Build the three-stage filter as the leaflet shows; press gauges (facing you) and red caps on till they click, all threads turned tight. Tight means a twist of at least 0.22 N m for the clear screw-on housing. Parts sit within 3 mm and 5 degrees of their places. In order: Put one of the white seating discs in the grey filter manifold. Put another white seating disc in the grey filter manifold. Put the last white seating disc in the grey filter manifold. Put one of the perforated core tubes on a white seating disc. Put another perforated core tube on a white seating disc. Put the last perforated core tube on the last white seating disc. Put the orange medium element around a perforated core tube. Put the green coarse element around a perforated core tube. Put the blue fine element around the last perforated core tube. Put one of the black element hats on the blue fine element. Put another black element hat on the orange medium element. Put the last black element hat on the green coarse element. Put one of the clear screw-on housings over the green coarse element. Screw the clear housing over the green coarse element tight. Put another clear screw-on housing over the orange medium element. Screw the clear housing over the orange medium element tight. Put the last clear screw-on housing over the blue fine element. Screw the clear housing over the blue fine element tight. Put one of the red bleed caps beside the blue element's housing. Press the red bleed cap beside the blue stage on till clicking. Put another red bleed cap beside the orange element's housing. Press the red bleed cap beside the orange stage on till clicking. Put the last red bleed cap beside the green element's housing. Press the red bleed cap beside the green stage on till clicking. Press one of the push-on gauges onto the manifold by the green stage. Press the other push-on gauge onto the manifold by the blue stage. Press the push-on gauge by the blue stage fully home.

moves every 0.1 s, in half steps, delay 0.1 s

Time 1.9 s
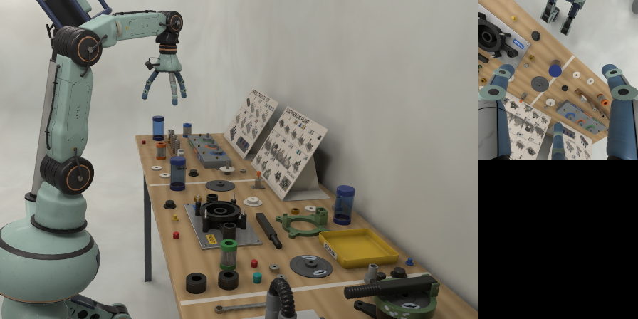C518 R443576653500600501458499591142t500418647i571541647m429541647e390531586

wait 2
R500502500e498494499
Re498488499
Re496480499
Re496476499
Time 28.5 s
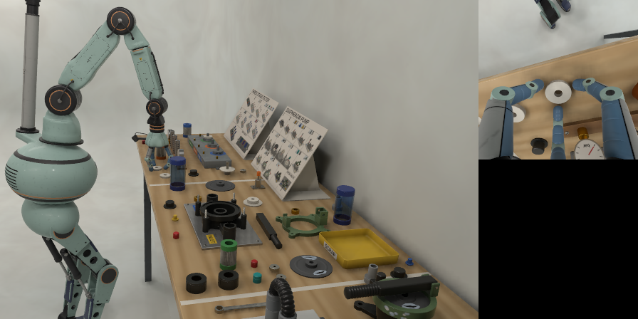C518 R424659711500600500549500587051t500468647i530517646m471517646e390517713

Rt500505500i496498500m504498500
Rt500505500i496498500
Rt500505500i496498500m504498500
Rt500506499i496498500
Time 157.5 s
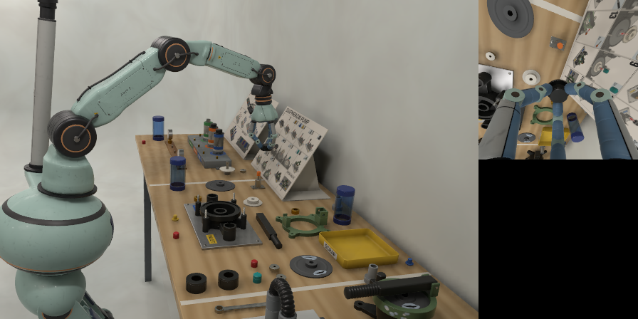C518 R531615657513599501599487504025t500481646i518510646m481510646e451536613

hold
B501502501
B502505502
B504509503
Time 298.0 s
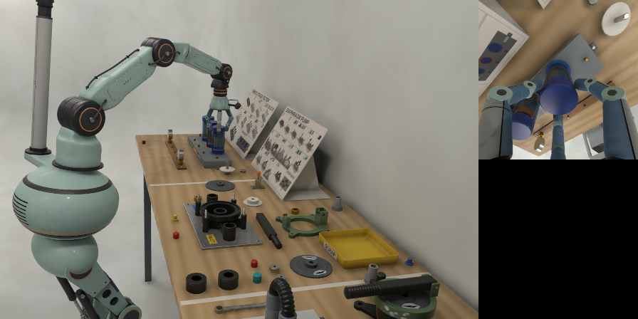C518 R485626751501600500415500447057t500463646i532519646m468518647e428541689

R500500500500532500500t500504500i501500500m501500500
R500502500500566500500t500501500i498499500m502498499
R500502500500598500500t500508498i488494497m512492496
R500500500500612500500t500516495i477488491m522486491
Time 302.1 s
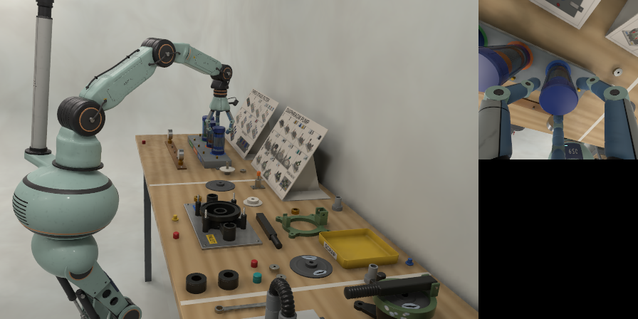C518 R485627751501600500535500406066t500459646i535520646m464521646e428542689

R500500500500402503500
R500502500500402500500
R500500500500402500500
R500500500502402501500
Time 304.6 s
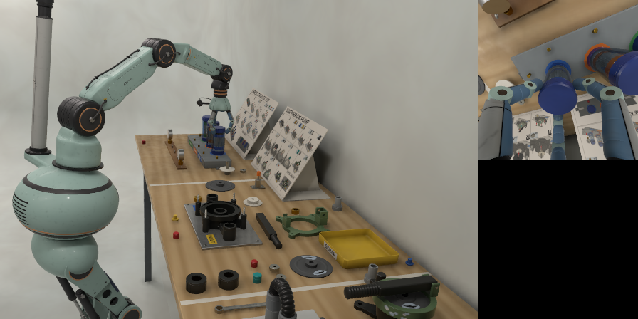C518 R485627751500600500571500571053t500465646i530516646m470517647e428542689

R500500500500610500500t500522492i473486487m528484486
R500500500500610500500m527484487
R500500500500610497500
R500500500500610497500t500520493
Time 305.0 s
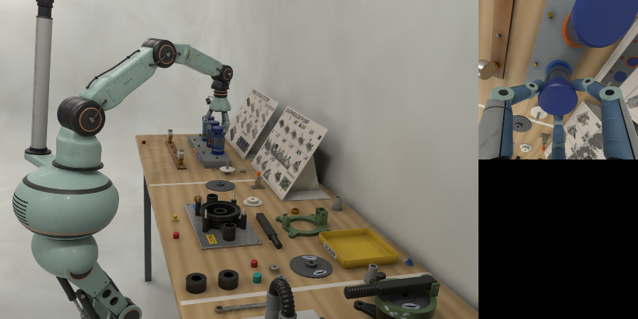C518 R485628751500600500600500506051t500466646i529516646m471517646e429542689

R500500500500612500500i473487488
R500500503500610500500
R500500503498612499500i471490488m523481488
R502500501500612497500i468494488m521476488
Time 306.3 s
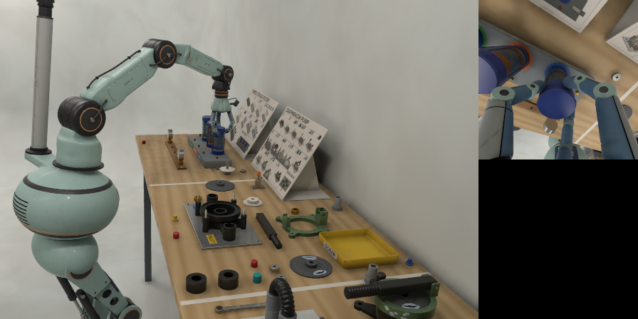C518 R486628751500600501521500402050t500467646i528501643m484534644e429543689

Rt500495500i504503500m495501500
Rt500489500i511514502m485497502
Rt500492501i513516503m481492503
Rt500496501i507515503m483492502
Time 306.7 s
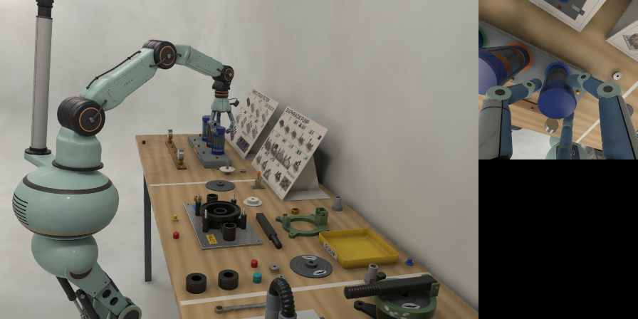C518 R486628751500600500520500402066t500458646i537511645m472531646e429543689

Ri500510501m491491501
R501496498t500505500i491503500m502490500
R501474498500498500500t500512500i488497500m508490500
R500450493500496500500t500512500i489495500m509492500
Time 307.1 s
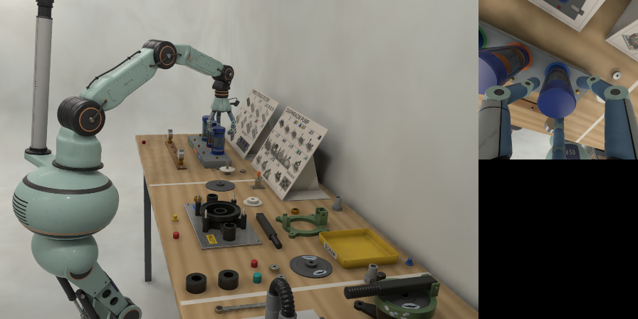C518 R486626751500600500520500402062t500462647i533519646m465521647e429543689

R496442465500488500500t500512500i490494500m499500500
R493446431500480500500t500500499i490494500
R489462406500476500500t500507497i492495497m509495497
R486482396499476502500t500507498i492496497m514492497
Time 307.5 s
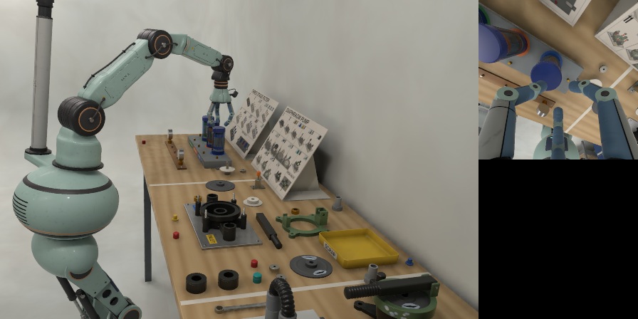C518 R485615738501600501533501406047t500469646i521512646m467519647e425529679

R488494395499476502500t500507500i498499500m509495500
R488500395499474502500t500501501i500500502m507496501
R488502395499474502500t500501502m501499502
R488504395499476502500t500502501m503498501
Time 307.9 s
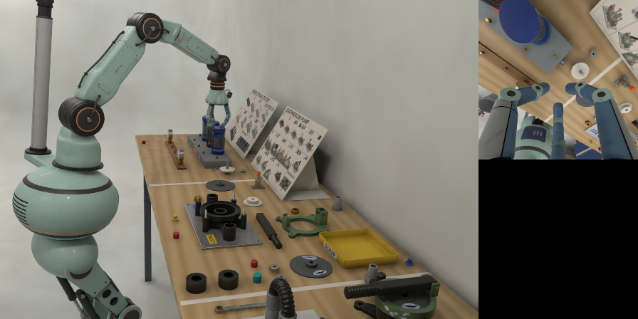C518 R482615715500600501550501414032t500475646i519511646m478512646e419517666

R488504395498476499500t500506498i492495497m508496497
R488506395498476499500t500519491i477487486m524487487
R487506392499476502500t500500501i501501500m501500500
R488506395499476502500t500495502
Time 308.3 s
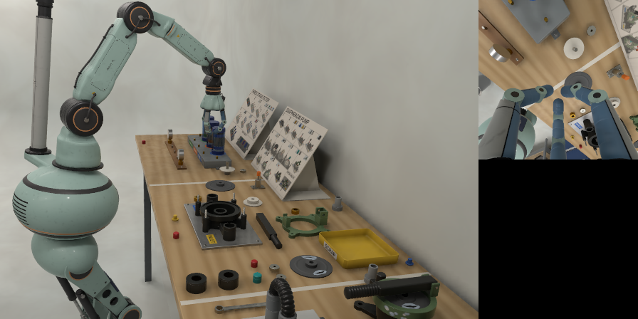C518 R479616692500600501565501424003t500488642i506503640m492505640e413510655

R489506396499476502500t500490505i513508507
R488506395497476500500
R486506393497474500500
R488506395500474500500
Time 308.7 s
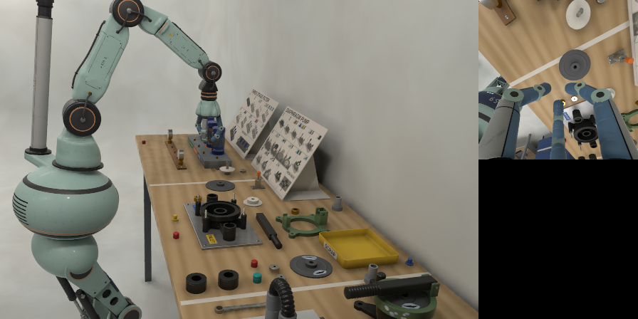C518 R477618668500600500578500438027t500478647i519511646m482511646e408506647

R489506396500476500500
R489504396497476500500
R488506395497476500500
R489506396499476502500
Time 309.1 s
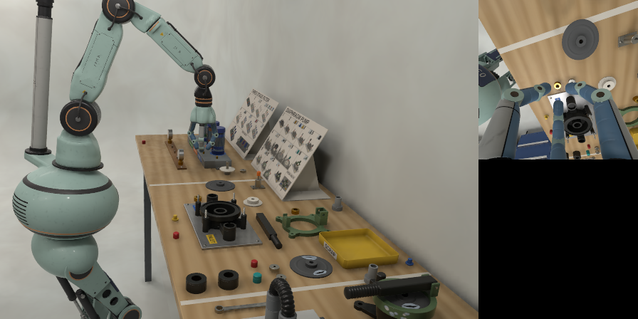C518 R474619645500600501588500453028t500478647i519511647m481511646e405504641

R489506393499474502500
R489506393498476499500
R489506396498476499500
R488506395497474500500
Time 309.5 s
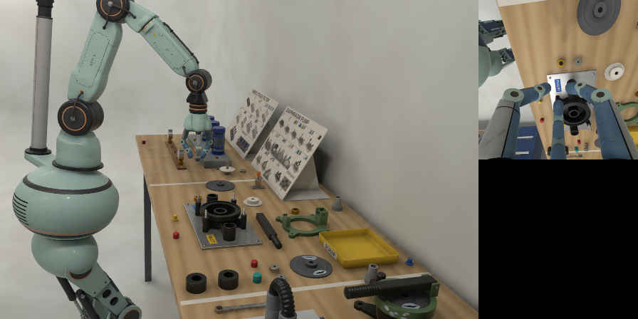C518 R472620625501600501595500468028t500478647i519511647m481511646e404503637

R489508393497476500500
R489508393499476502500
R490506394499476502500
R490506394498476499500
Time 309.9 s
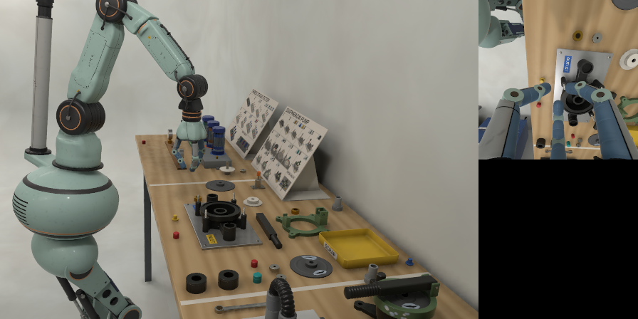C518 R468622599500600501599500489028t500478647i519511647m481511646e408504628

R490510394498474499500
R490516394497474500500
R492524395497476500500
R491534400497476500500
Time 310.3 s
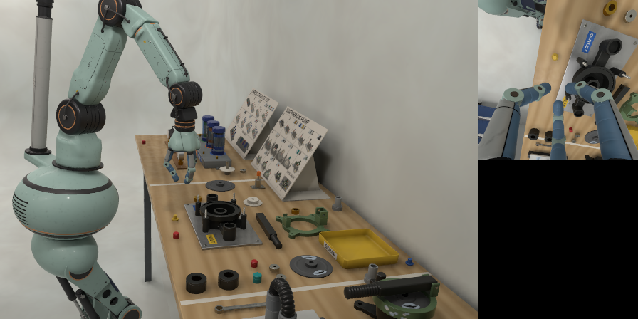C518 R466625576500600501600500508028t500478647i519511647m481511646e413507617

R491552410497476500500
R492568423500476500500
R496576448500478500500
R498576472498482499500
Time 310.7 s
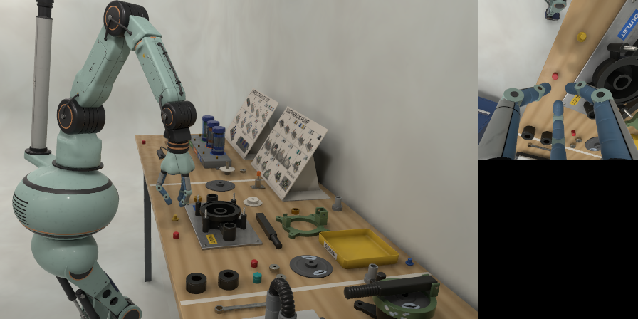C518 R464636561500600501597500523028t500478647i519511647m481511646e419513607

R501554488497488500500
R502532497497496500500
R502514501498500499500
R500506500
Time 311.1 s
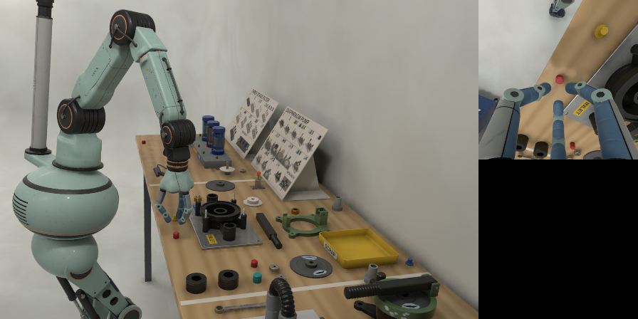C518 R464646558500600500595500530028t500478647i519511647m481511646e425519600

R500502500
hold
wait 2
R500518503
R499536504
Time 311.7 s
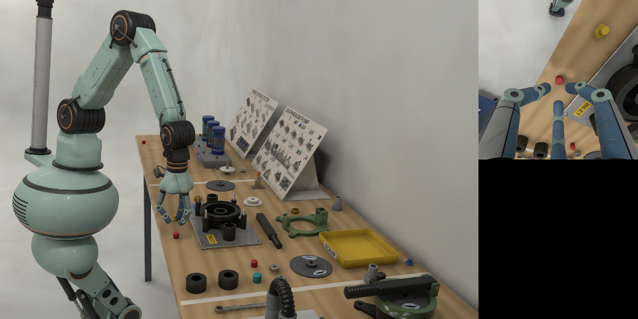C518 R464647558500600500595500530028t500478647i519511647m481511646e426520600

R500544503
R500542503
R500532503
R499518502
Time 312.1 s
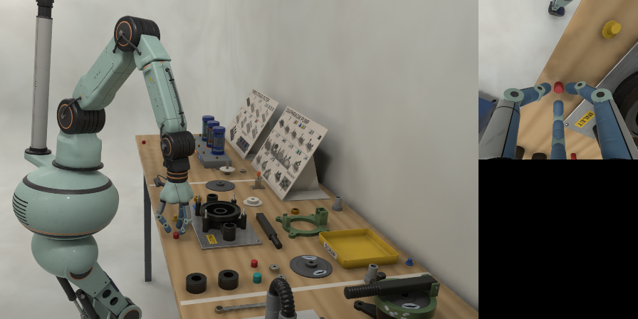C518 R464656559500600500595500530028t500478647i519511647m481511646e430524597

R499508502
R500504500
hold
hold
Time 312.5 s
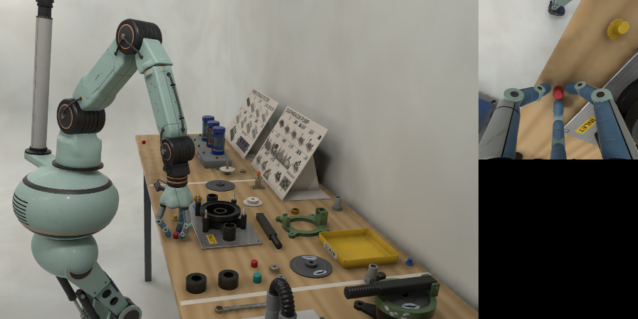C518 R464658559500600500595500530028t500478647i519511647m481511646e431525596

hold
R500500500t500506500i496498500m503498500
R500502500
Rt500506500i496497500m504498500
Rt500506500i496497500m504498500
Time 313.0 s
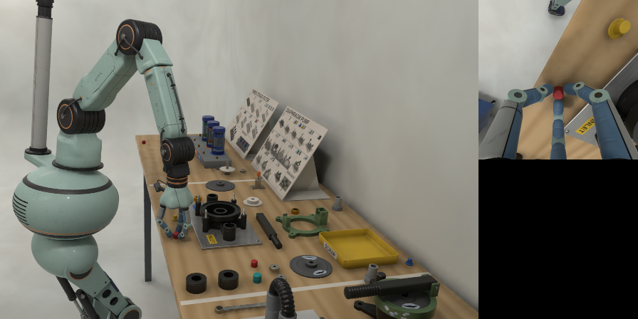C518 R464658559500600500595500530020t500484647i516509647m484510646e431525596

Rt500506500i496497500m504498500
Rt500506500i495498500m504497500
Rt500503498i496498498m503498498
Rt500507496i491495495m508495495
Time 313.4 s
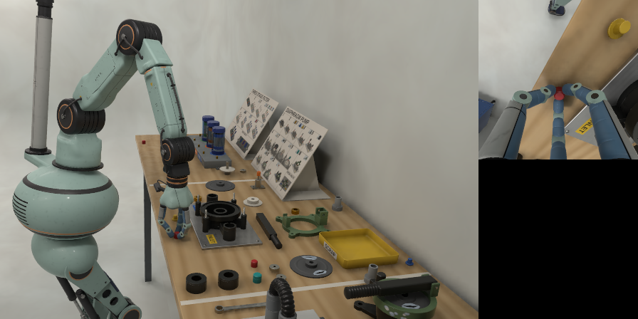C518 R464658559500600500595500530015t500487648i514508648m486509647e431525596

Rt500510493i486492491m513492491
Rt500511494m514492492
Ri487492492
Rt500510495m513493493
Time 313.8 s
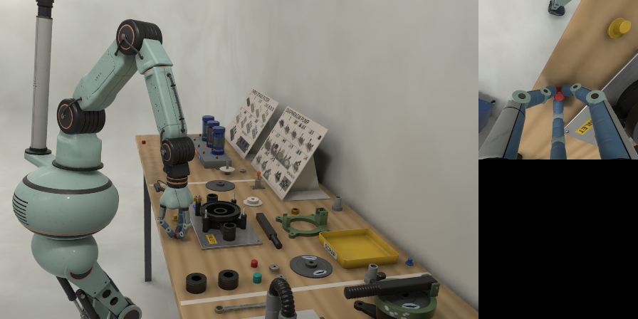C518 R464658559500600500595500530013t500488646i513508646m486508646e431525596

hold
hold
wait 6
R500474500
R500444500
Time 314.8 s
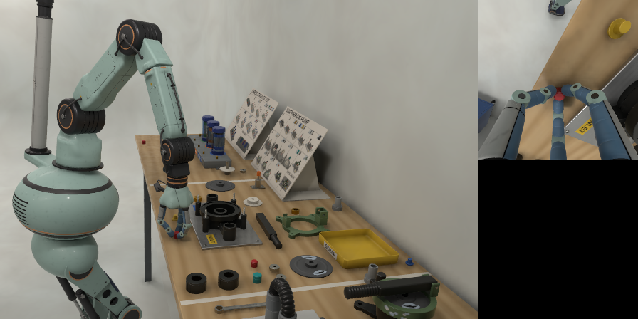C518 R464658559500600500595500530013t500488646i513507646m486508646e430524597

R498418506
R499404514501500498500
R500402530
R500406544501500498500
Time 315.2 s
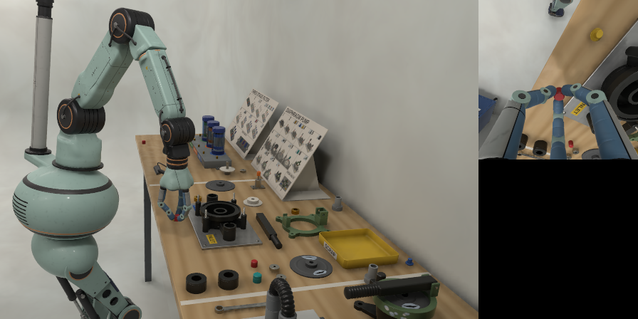C518 R464639561501600500595499530013t500488646i513507646m486508646e420513606

R503422564
R503438581501500498500
R503458594
R502474603503502500500
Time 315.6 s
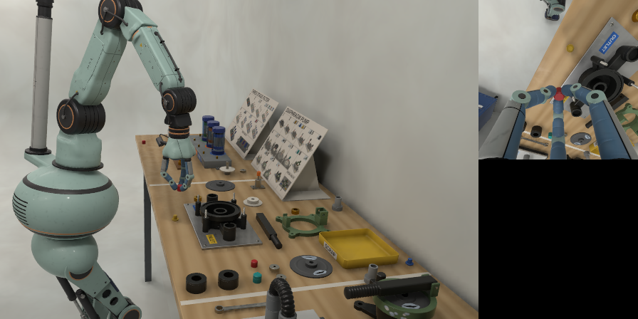C518 R465624576503600500595497530013t500488646i513507646m486508646e410505621

R502490606
R502500606501500498500
R502504606502500497500
R501506607
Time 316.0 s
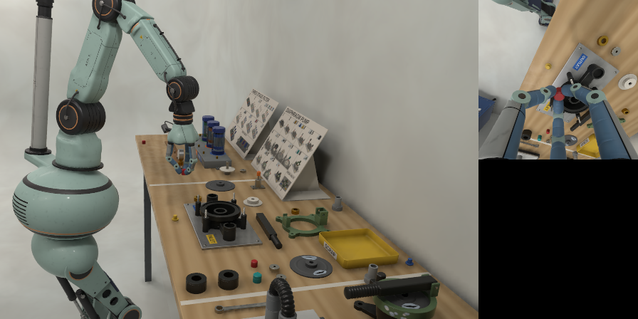C518 R465621597503600500596497529013t500488646i513507646m486508646e404503629

R501506607
R503506608502500497500
R503508608
R503508608
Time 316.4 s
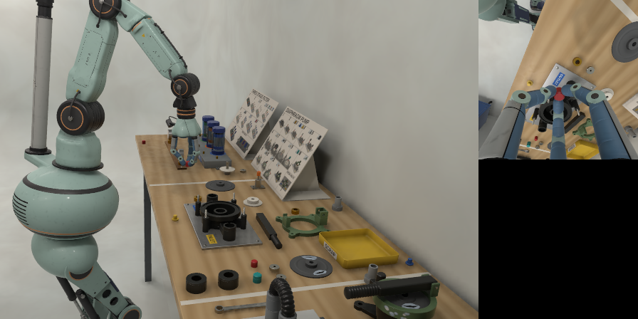C518 R465622623506600501596494529013t500488646i513507646m486508646e399501637

R504508607504500498500
R506506608
R503506608502500497500
R503506608
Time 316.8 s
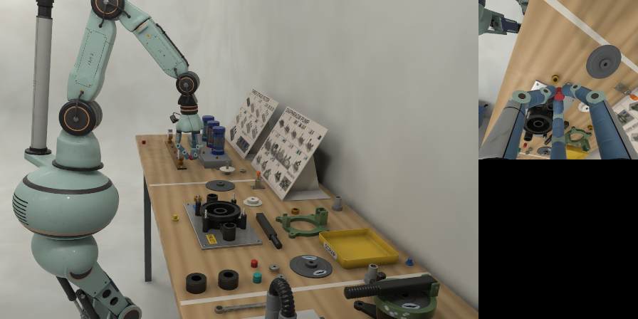C518 R466624646507600501596493529013t500488646i513507646m486508646e399502641

R503508608502500497500
R504508610
R503508608504500498500m513494493
R504506610
